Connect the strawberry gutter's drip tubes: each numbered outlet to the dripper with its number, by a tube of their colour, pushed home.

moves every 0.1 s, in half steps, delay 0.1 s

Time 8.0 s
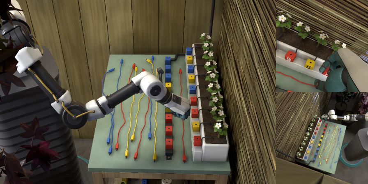C540 R536770519510598518598494479010t515529624i515564625m506544574r490540566l479539560e429742499

R512572410489546508500
R514576421491546514500
R512564449493538514500
R508546472494528511500
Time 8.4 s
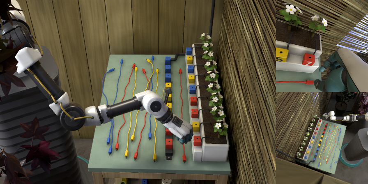C540 R538785501508599510587498451010t515529624i515564625m506544574r490540566l479539560e432742504

R502522491
hold
hold
hold
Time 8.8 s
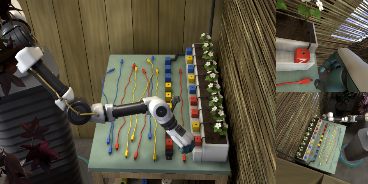C540 R539790499505600507582500443010t515529624i515564625m506544574r490540566l479539560e435741508

hold
hold
R496494503
hold
R496494503
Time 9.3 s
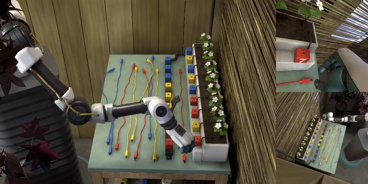C540 R539789499505600507582500443010t515529624i515564625m506544574r490540566l479539560e435742508

hold
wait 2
R498504502
R499516504500498500500
R499536506
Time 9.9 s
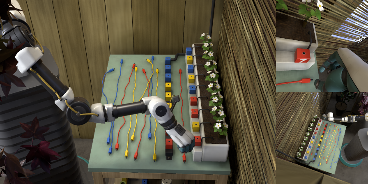C540 R539790499505600507582500443010t515529624i515564625m506544574r490540566l479539560e435742508

R499548506500496500500
R499556504
R498554502
R498544500
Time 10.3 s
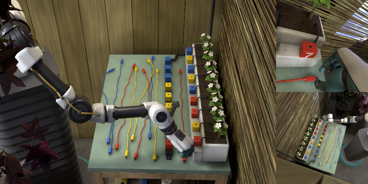C540 R540801500504600508584500445010t515529624i515564625m506544574r490540566l479539560e436742513

R496532501
R496518501
R496510501
hold
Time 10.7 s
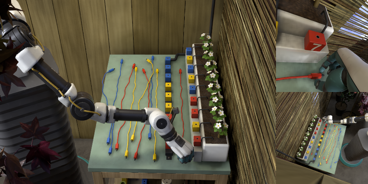C540 R539807500505600508584500445010t515529624i515564625m506544574r490540566l479539560e437742515

hold
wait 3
R496496499
hold
hold
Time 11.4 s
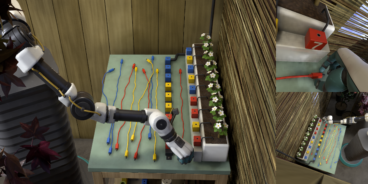C540 R539808500505600508584500445010t515529624i515564625m506544574r490540566l479539560e437742515

hold
Rt500505500i500496500
hold
Rt500505500i500496500
Rt500501500i500499500
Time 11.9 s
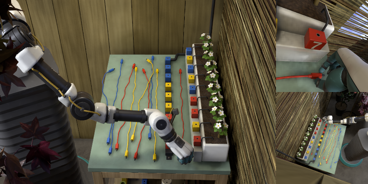C540 R539808500505600508584500445005t515533625i515562626m506543574r490540566l479539560e437742515

Rt501505498i501495498m500500498r500500498l500500499
Ri501494498m500500497r500500497l500500497
Rt501506498i501494498m500500497r500500497
R498492502m500500497r500500497l501500497
R498484502t500506499m500500497r500500497
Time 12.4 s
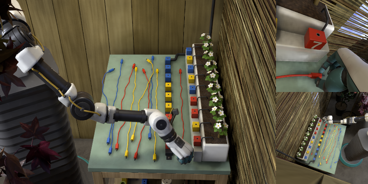C540 R539808499505600508584500445004t515533624i516560625m506544571r490540563l479539557e437742515

R498474500m500500497l500501498
R498462498i500497500m500500497r500501498l500501498
R498448500
R498438502i500499500
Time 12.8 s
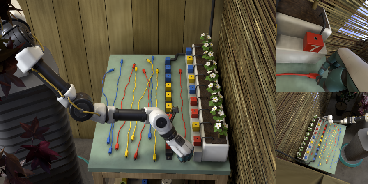C540 R539803499505600507584500445000t515539623i516555624m506544567r490541560l479540554e436742512

R496432503t500500501i500500501m500500507r500499506l500499506
R498438500i500500501
R496458501t500501501i500499501l500499504
Rt500503501i500497501
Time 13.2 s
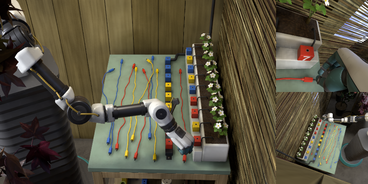C540 R539791500505600508584500445000t515539624i516555625m506544573r490540565l479539559e435742508

Rt500504500i500496500
Rt500502499
R498494502t500503499i501496499
R498492502t500499499i500501499
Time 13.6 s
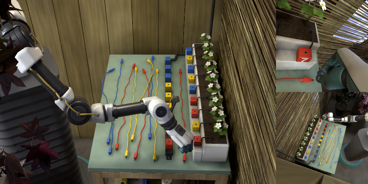C540 R539790499505600508584500445000t515541624i516553626m506544574r490540566l479539559e435742508

R498490502t500492500i499508500
Rt500489500i499512499
R498492500i499510500
Rt500495500
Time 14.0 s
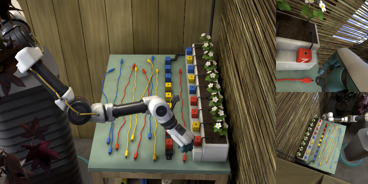C540 R539789500505600508584500445006t515532624i516561625m506544574r490540566l479539559e435741508

hold
R498496502
hold
hold
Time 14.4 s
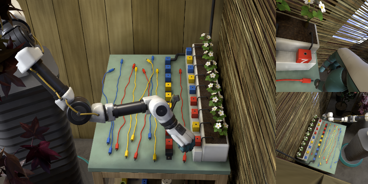C540 R540789500505600508584500445010t515529624i515564625m506544574r490540566l479539559e435741508

hold
R496506501500506500500
R496518501500512500500
R496536503500516500500
R498548502498518498500
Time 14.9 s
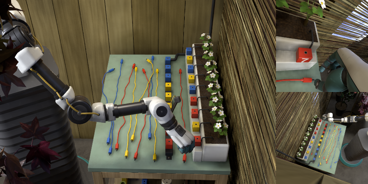C540 R539793500505600507580500440010t515529624i515564625m506544574r490540566l479539559e436742511

R497556505498514498500
R496554503
R496544501500502500500
R498534500
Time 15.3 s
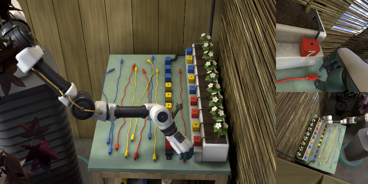C540 R539805500506600506576500435010t515529624i515565625m506544574r490540566l479539559e438742517

R498520500
R496510503
R496500501
R496498501
